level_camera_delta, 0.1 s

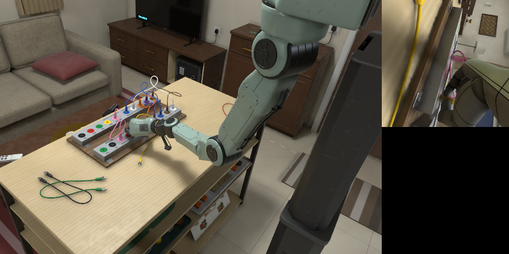R -188 873 1190, -28 46 84, -95 -4 -30, 0, tips 21 43 128, 24 67 132, 8 54 76, -14 51 68. Base. Camera 931, 5 58 81, 100 -9 0

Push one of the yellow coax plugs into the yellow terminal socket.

R501500500500500500501t504518490i504482488m500500499r500501499 B500500500
